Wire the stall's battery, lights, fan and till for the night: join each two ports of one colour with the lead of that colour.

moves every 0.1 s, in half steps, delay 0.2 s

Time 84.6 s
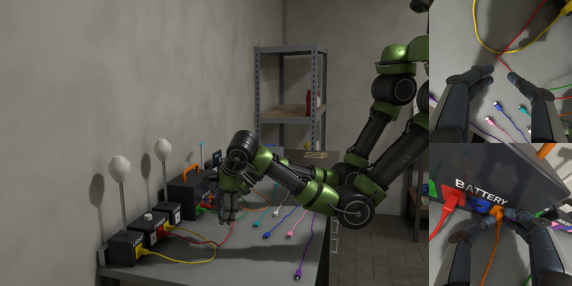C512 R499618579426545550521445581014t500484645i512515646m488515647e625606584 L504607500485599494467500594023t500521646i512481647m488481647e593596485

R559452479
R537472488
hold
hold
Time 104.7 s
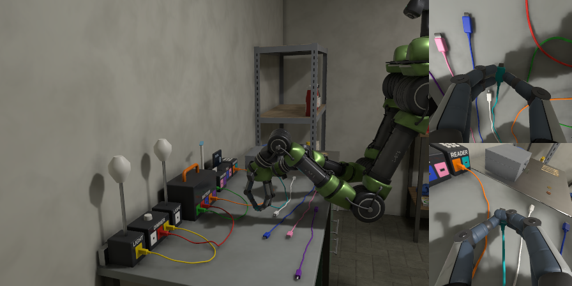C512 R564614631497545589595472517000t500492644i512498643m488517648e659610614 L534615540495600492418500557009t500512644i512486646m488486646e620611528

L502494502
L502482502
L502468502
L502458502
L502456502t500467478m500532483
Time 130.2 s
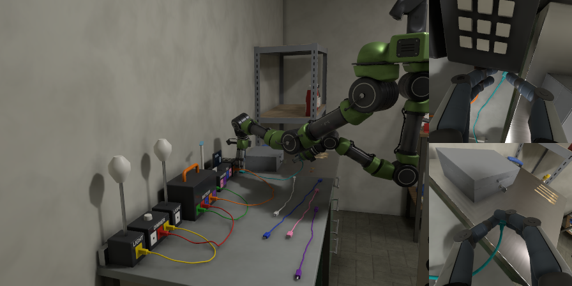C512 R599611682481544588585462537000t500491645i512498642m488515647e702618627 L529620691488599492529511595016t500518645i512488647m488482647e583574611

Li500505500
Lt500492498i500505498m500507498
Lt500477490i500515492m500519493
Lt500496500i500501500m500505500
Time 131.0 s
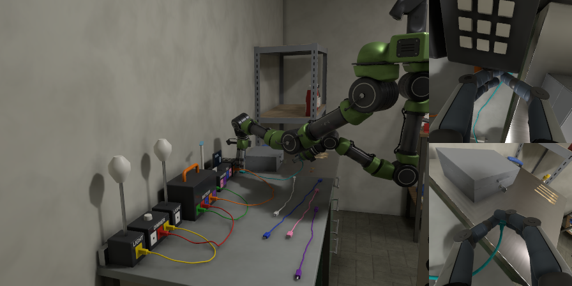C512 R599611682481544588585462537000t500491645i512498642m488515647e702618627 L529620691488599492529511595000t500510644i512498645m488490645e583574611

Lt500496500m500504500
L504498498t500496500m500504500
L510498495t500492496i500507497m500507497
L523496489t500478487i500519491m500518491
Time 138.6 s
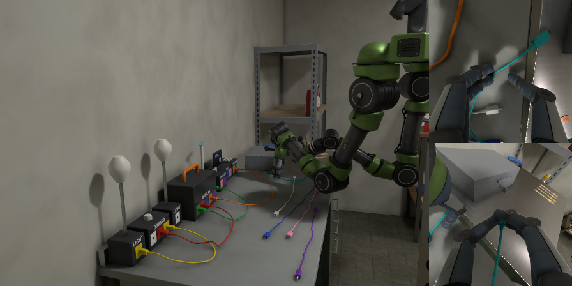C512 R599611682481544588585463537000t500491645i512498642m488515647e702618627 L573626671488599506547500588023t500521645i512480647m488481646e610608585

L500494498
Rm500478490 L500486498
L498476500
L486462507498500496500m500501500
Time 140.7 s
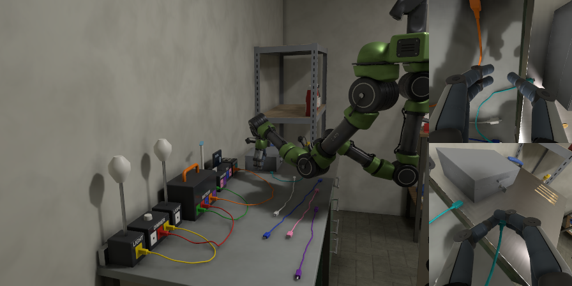C512 R599611682480544588585462538000t500491645i512498642m488515647e702618627 L551617679490599505545500589021t500520645i512481646m488481647e596596597

R495438482502482498500 L474454427503484512500
R491432474502480498500 L474458423503484512500
R486432469502478498500 L472458419503484512500
R480434459502478498500 L471462413501484512500
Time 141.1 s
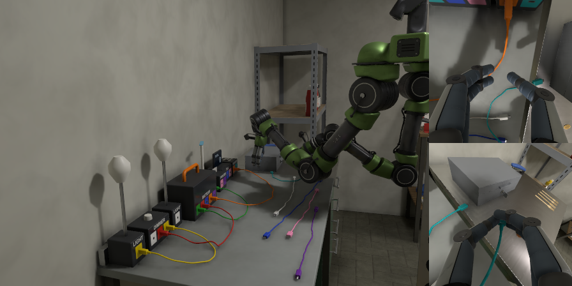C512 R599603680474544586581461544000t500491645i512498642m488515647e700618627 L547610669484599506539501592022t500520646i512481647m488481647e596599592

R473436449502478498500 L469464409501484512500
R465438438502478498500t500514493m500479491 L467466404501484512500
R458440428502478498500 L465470398503484512500
R450446417502478498500 L462474392503484512500
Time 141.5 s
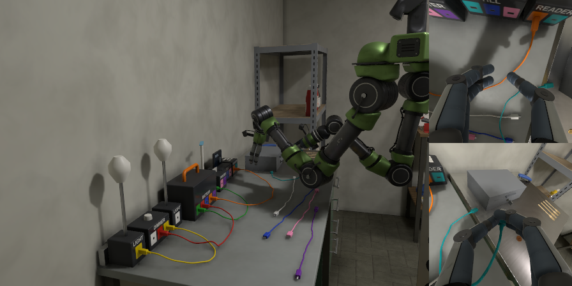C512 R595593674465543583575460553000t500491645i512498642m488515647e695617628 L543605655477597505531502595022t500520646i512481647m488481647e596602586

R443450409500478500500 L460476388503484512500
R439454403500478500500 L460480386501484512500
R437456401502478498500 L460482382501484512500
R437462399502478498500 L460486380501484512500
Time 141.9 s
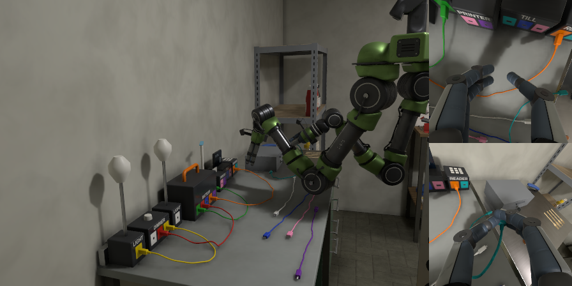C512 R587585661456543579568459561000t500491644i512498642m488516647e686615627 L536601639471595505522502597022t500520646i512481647m488481647e596606579

R437466399502478498500 L458486380501484512500
R439472401500478498500 L458490380501484512500
R441474403500478498500 L458492380503484514500
R443478407500478500500 L460494380503484514500
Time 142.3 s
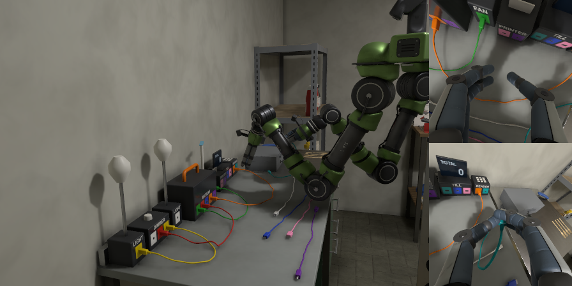C512 R577579645447543573560457568000t500491644i512498642m488516647e676612623 L530598620464593503514502599022t500520646i512481647m488481647e597608571

R445482409502478500500 L460496382503484514500
R447488409502478500500 L460496382501484512500
R447490411502478498500 L460498384501484512500
R449494415502478498500 L460500384501484512500
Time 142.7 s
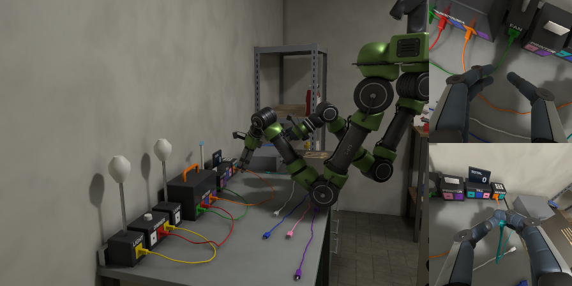C512 R567576630440543567552457574000t500491644i512498642m488516647e668609618 L523598602458591501505501600022t500520646i512481647m488481647e598611562

R452494416502476498500 L462502386501484512500
R454498418500476498500 L467502398501486512500
R454498420500478498500 L474500415501488510500
R458500428500480500500 L483500445
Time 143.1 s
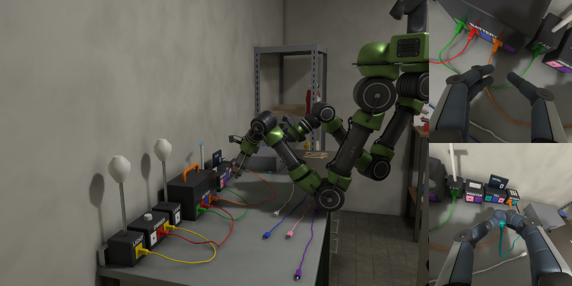C512 R559576617433543560542455579000t500491644i512498642m488516647e663605614 L516598584453588498497501600022t500520646i512481647m488481647e600612555

R467500440500484500500 L490498470500494504500
R480500461
R491498480500494500500
hold
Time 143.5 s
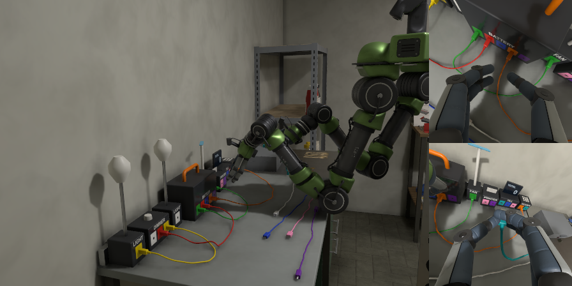C512 R552576606427543553534455583000t500491644i512498642m488516647e659602610 L513598575450586496492500600022t500520646i512481647m488481647e601613552

hold
hold
L504498500
hold
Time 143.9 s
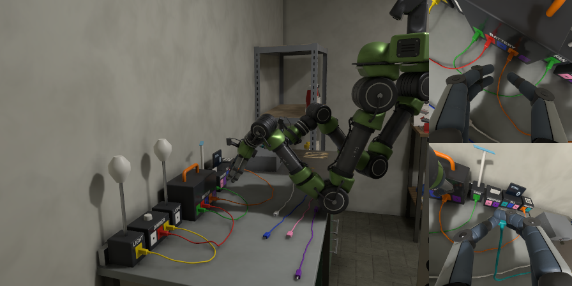C512 R551576604426543552532455583000t500491644i512498642m488516647e659602609 L513598575449586496492500600022t500520646i512481647m488481647e601613552

hold
L506496502
hold
hold
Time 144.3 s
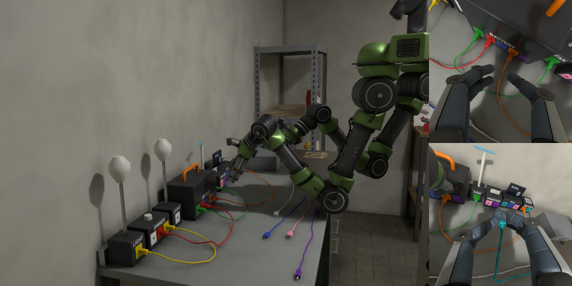C512 R551576604426543552532455583000t500491644i512498642m488516647e659602609 L513598574449586496492500600022t500520646i512481647m488481647e601613552

R504498500
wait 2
R519484523502500506500
R535470548505500512500
R552452577507500516500
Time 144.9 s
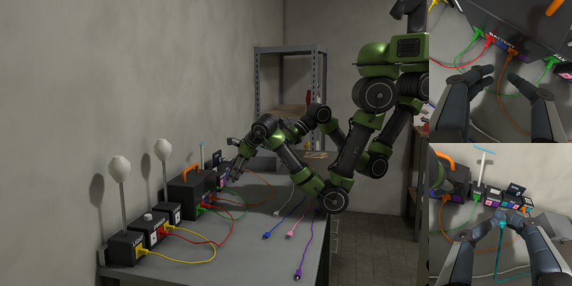C512 R551576604426543552532455583000t500491644i512498642m488516647e659602609 L513598575449586496492500600022t500520646i512481647m488481647e601613552

R563440595509500518500
R570434605509500518500
R572430610509500518500
R572428612509500518500t500517492i500494496m500475488
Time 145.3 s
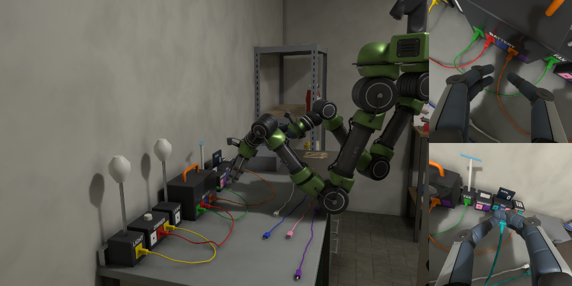C512 R558569615423536553535454582000t500491644i512498642m488516647e662605613 L513598575449586496492500600022t500520646i512481647m488481647e601613552

R572426614509500518500t500520489i500491495m500472486
R570424614509502518500t500515493i500495497m500476489
R566424613509502518500t500512495i500498499m500478490
R562424605509502518500
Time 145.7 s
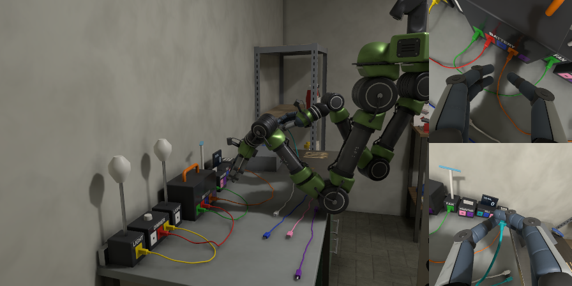C512 R568558633420526554539454580000t500492644i512497642m488516647e666608621 L513598575449586496492500600022t500520646i512481647m488481647e601613552

R557426597509502518500t500513494
R551424585509500518500
R544426576509500518500
R535424562509500520500
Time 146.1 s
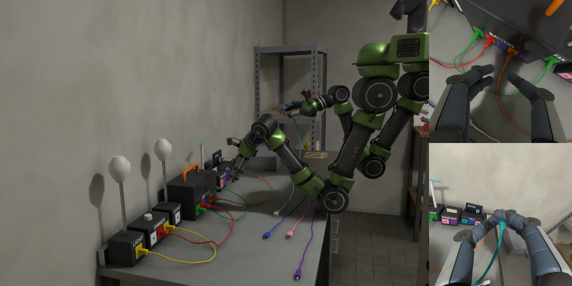C512 R577546649418516555544455578000t500491645i512497642m488515647e666608628 L513598575449586496492500600022t500520646i512481647m488481647e601613552

R527424553509500520500
R518422541509502518500
R510422530509502518500
R499424522
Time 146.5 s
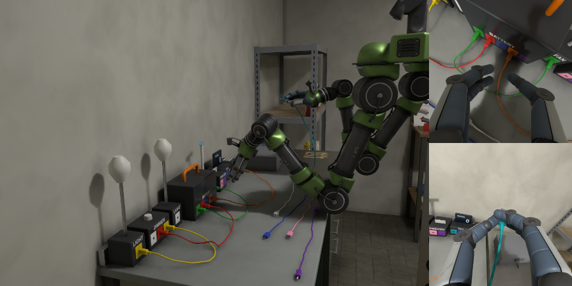C512 R582534659417505555548456576000t500491645i512498642m488515647e663606635 L513598575449586496492500600022t500520646i512481647m488481647e601613552

R487428517504500508500
R473436515
R459446518
R445460521
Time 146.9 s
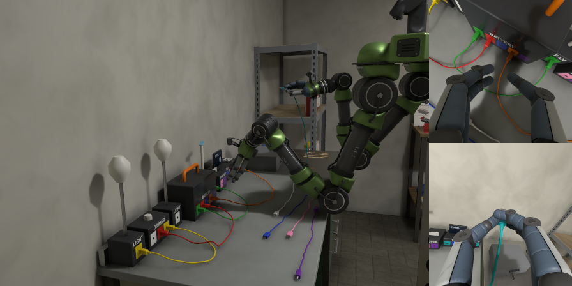C512 R581522663417498556551456574000t500491645i512498642m488515647e656601640 L513598575449586496492500600022t500520646i512481647m488481647e601613552

R433472526
R423486530
R418494532
R416500532
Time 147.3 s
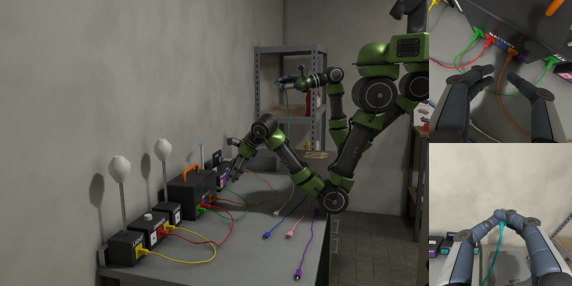C512 R572517666417498556551456574000t500491645i512498642m488515647e648594642 L513598575449586496492500600022t500520646i512481647m488481647e601613552

R414504533t500515492i500496497m500476489
R415504530t500519490i500493496m500474487
R419506530t500522487i500490494m500471485
R431504526t500525485i500488493m500468483
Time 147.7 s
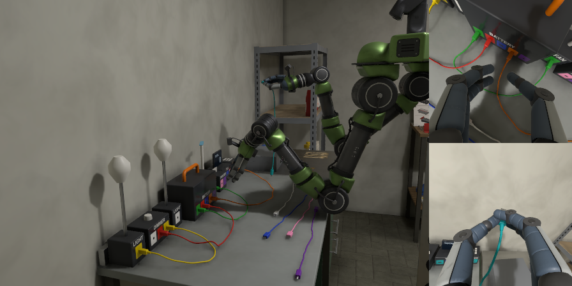C512 R558517671417498556551456574000t500491644i512497642m488516647e645590644 L513598575449586496492500600022t500520646i512481647m488481647e601613552

R443504521t500528482i500486491m500465480
R465502514t500527483
Rt500522488i500492495m500469484
Rt500516492i500496497m500473487
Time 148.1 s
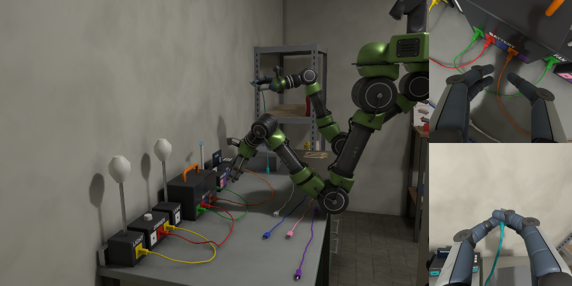C512 R547518675417498556551456574000t500492644i512495641m488516647e642587645 L513598575449586496492500600022t500520646i512481647m488481647e601613552

Rt500511496i500500499m500477490
hold
Rt500512495
hold
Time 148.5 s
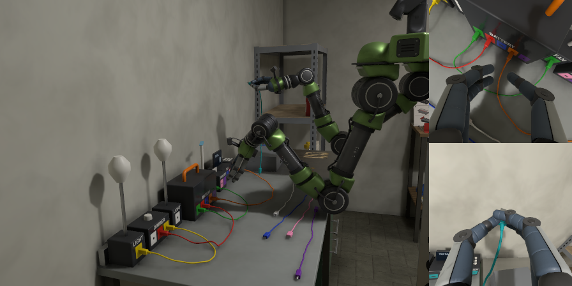C512 R545518676417498556551456574000t500491645i512497641m488515647e641586646 L513598575449586496492500600022t500520646i512481647m488481647e601613552

hold
hold
hold
hold
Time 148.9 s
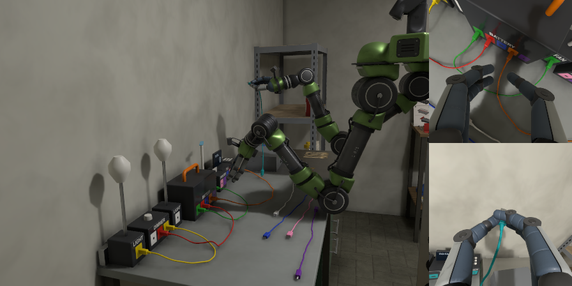C512 R545518676417498556551456574000t500491645i512497641m488515647e641586646 L513598575449586496492500600022t500520646i512481647m488481647e601613552

hold
hold
hold
hold
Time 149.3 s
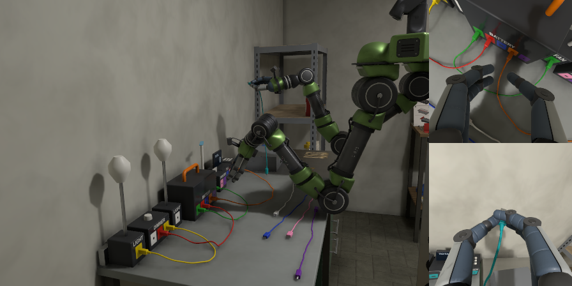C512 R545518676417498556551456574000t500491645i512497641m488515647e641586646 L513598575449586496492500600022t500520646i512481647m488481647e601613552

hold
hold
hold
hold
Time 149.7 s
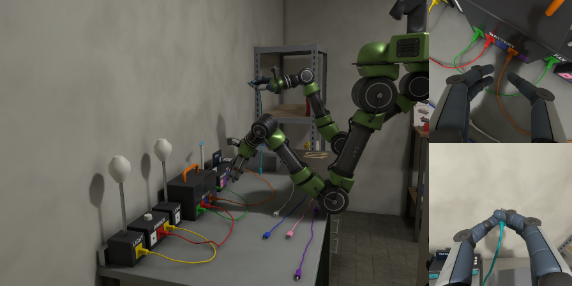C512 R545518676417498556551456574000t500491645i512497641m488515647e641586646 L513598575449586496492500600022t500520646i512481647m488481647e601613552

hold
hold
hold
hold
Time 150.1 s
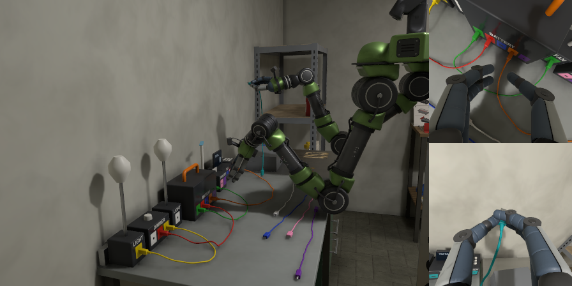C512 R545518676417498556551456574000t500491645i512497641m488515647e641586646 L513598575449586496492500600022t500520646i512481647m488481647e601613552

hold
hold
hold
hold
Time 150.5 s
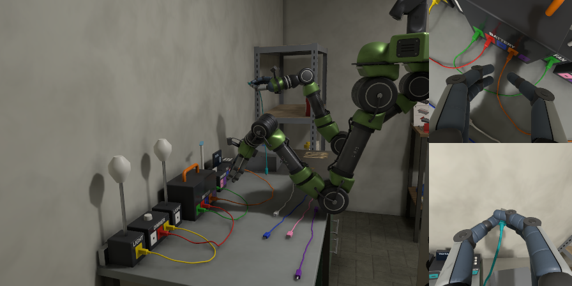C512 R545518676417498556551456574000t500491645i512497641m488515647e641586646 L513598575449586496492500600022t500520646i512481647m488481647e601613552

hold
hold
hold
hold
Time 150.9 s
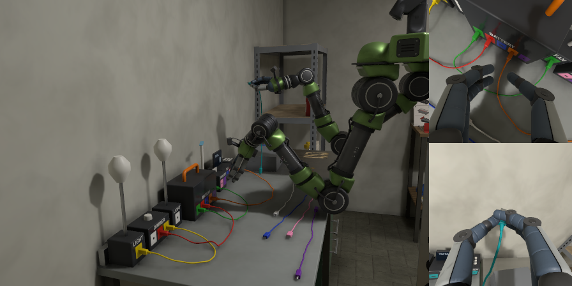C512 R545518676417498556551456574000t500491645i512497641m488515647e641586646 L513598575449586496492500600022t500520646i512481647m488481647e601613552

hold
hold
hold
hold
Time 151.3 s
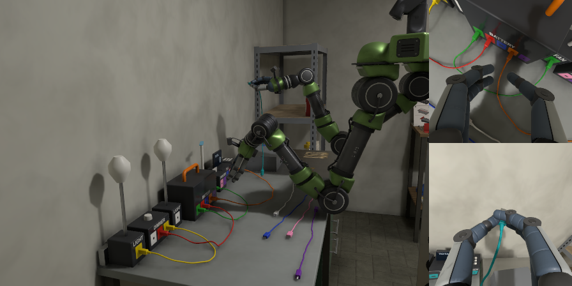C512 R545518676417498556551456574000t500491645i512497641m488515647e641586646 L513598575449586496492500600022t500520646i512481647m488481647e601613552

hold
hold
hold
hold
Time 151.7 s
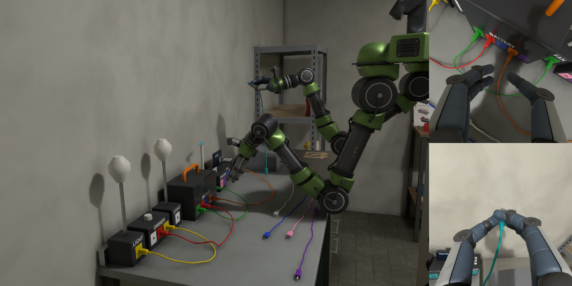C512 R545518676417498556551456574000t500491645i512497641m488515647e641586646 L513598575449586496492500600022t500520646i512481647m488481647e601613552

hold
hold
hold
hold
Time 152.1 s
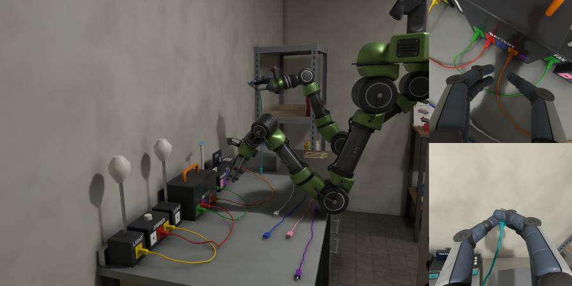C512 R545518676417498556551456574000t500491645i512497641m488515647e641586646 L513598575449586496492500600022t500520646i512481647m488481647e601613552

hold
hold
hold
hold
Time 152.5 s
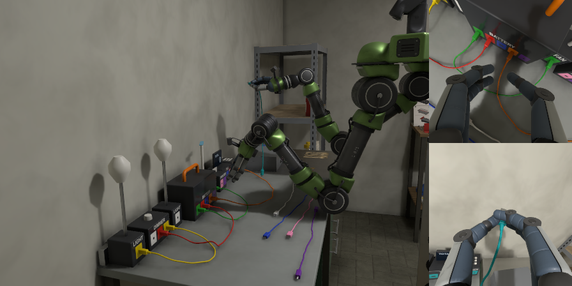C512 R545518676417498556551456574000t500491645i512497641m488515647e641586646 L513598575449586496492500600022t500520646i512481647m488481647e601613552

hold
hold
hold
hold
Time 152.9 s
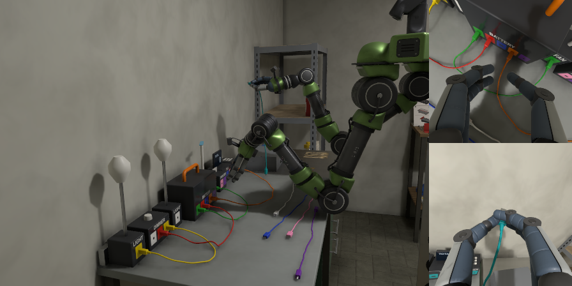C512 R545518676417498556551456574000t500491645i512497641m488515647e641586646 L513598575449586496492500600022t500520646i512481647m488481647e601613552

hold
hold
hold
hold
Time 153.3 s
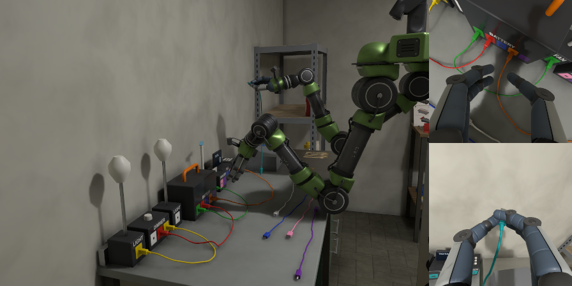C512 R545518676417498556551456574000t500491645i512497641m488515647e641586646 L513598575449586496492500600022t500520646i512481647m488481647e601613552

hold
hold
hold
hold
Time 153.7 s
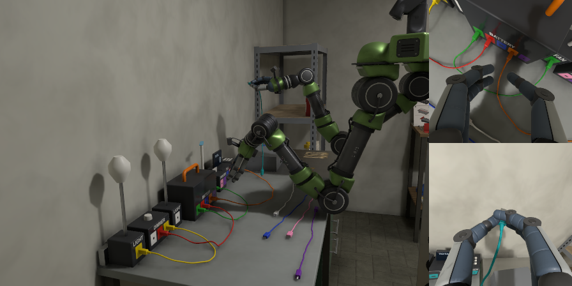C512 R545518676417498556551456574000t500491645i512497641m488515647e641586646 L513598575449586496492500600022t500520646i512481647m488481647e601613552

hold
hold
R504508504498504498500
R507518510496506496500
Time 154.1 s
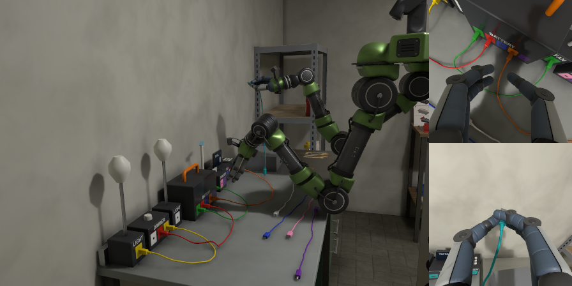C512 R545518676417498556551456574000t500491645i512497641m488515647e641586646 L513598575449586496492500600022t500520646i512481647m488481647e601613552

R509530514494510494500
R511538513492512492500
R517542511491514490500
R522542507491514490500
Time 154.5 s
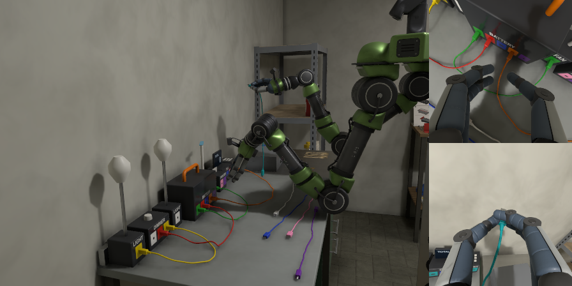C512 R546521677419501559553457573000t500491645i512497641m488515647e642587645 L513598575449586496492500600022t500520646i512481647m488481647e601613552

R530542500491514490500
R538542494491514490500
R547542488491514490500
R557544481491516488500
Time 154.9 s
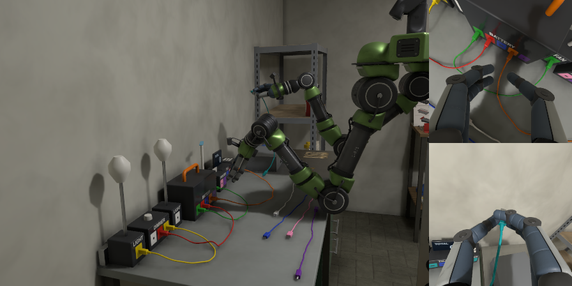C512 R549528678424508564556457571000t500491645i512497641m488515647e644589644 L513598575449586496492500600022t500520646i512481647m488481647e601613552

R567546476491516490500
R573550474491516490500
R581554474491514490500
R585560474489514491500
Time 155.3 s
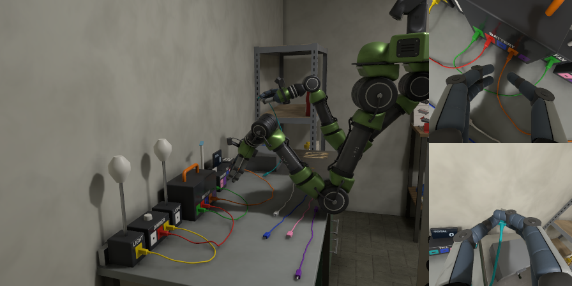C512 R557535676430515570559457569000t500491645i512497641m488515647e647594640 L513598575449586496492500600022t500520646i512481647m488481647e601613552

R589566477489514489500t500515493i500496499m500476489
R591572479489516489500
R591580485491516488500t500519490i500494497m500474487
R592588489491516490500t500523487i500491494m500471485
